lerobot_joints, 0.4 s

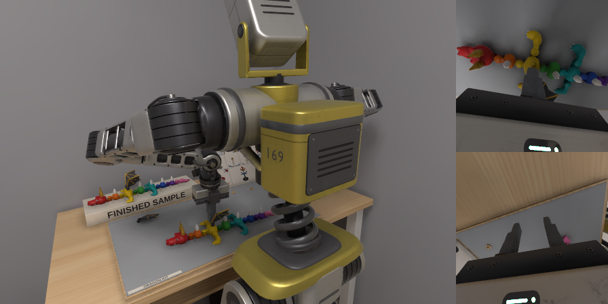R joints 79 75 -107 117 -106 66 -38, 340 -330 84, 0 1 -100, -99 11 0, 44. L joints 75 24 -109 121 -122 77 97, 299 48 73, 11 -1 -99, -11 -99 0, 0. Torso joints 432. Base. Camera -405 377 516, 83 -48 -27, -51 -86 -4
{"right_j1.pos": 78.9, "right_j2.pos": 75.0, "right_j3.pos": -107.1, "right_j4.pos": 116.5, "right_j5.pos": -105.6, "right_j6.pos": 66.5, "right_j7.pos": -38.4, "right_grip.pos": 40, "left_j1.pos": 75.0, "left_j2.pos": 23.9, "left_j3.pos": -109.1, "left_j4.pos": 120.5, "left_j5.pos": -121.5, "left_j6.pos": 77.0, "left_j7.pos": 97.3, "left_grip.pos": 0, "t1.pos": 431.6, "forward.pos": 0.0, "left.pos": 0.0, "turn_left.pos": 0.0}

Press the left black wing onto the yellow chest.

{"right_j1.pos": 79.1, "right_j2.pos": 75.2, "right_j3.pos": -107.0, "right_j4.pos": 116.9, "right_j5.pos": -105.6, "right_j6.pos": 66.7, "right_j7.pos": -38.3, "right_grip.pos": 40, "left_j1.pos": 76.2, "left_j2.pos": 24.4, "left_j3.pos": -107.7, "left_j4.pos": 122.6, "left_j5.pos": -119.9, "left_j6.pos": 78.6, "left_j7.pos": 97.8, "left_grip.pos": 0, "t1.pos": 430.7, "forward.pos": 0.1, "left.pos": -0.1, "turn_left.pos": 0.0}
